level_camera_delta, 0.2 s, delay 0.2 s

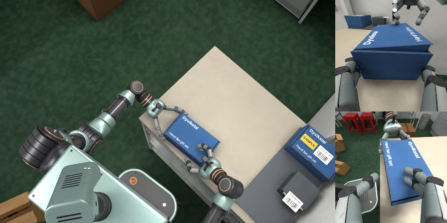R 111 1303 200, -48 64 60, 75 -6 66, 55, tips 0 -37 145, 12 36 147, -12 35 146. L 29 1373 340, 72 31 -61, -65 1 -76, 126, tips 0 73 146, 12 -71 146, -12 -69 147. Base. Camera 2234, 0 96 28, 100 0 0

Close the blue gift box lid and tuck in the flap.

R495514497495505505499t500500500i500500500m500496500 L500500500500500500485t500484505i500506502m500518504 B500500500
